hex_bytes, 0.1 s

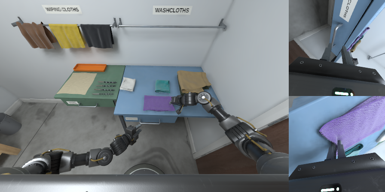R 220 685 495, -31 83 47, -93 -37 5, 7. L -35 722 301, 52 49 70, 1 -82 57, 31. Base. Head 0 50. Camera 1504, 0 77 64, 100 0 0

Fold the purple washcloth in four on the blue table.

800800800800800800F08800800800800800800B75800800800800800
